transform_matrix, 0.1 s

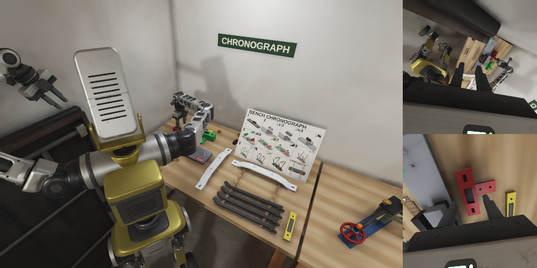R 549 -379 87, 0 0 -100, 50 -86 0, 58. L 330 181 503, 15 -38 -91, 64 -66 38, 26. Base. Camera -547 -18 886, 72 -34 -61, -43 -90 -1
right matrix: 0.864 0.503 -0.005 0.549 0.503 -0.864 0.002 -0.379 -0.003 -0.004 -1.000 0.087; gripper: 0.058
left matrix: 0.750 0.643 0.154 0.330 0.646 -0.662 -0.380 0.181 -0.143 0.384 -0.912 0.503; gripper: 0.026
base: 0.000 0.000 0.000

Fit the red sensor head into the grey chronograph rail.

right matrix: 0.865 0.502 -0.003 0.549 0.502 -0.865 0.000 -0.379 -0.002 -0.001 -1.000 0.082
left matrix: 0.750 0.643 0.153 0.330 0.646 -0.662 -0.380 0.181 -0.143 0.384 -0.912 0.503
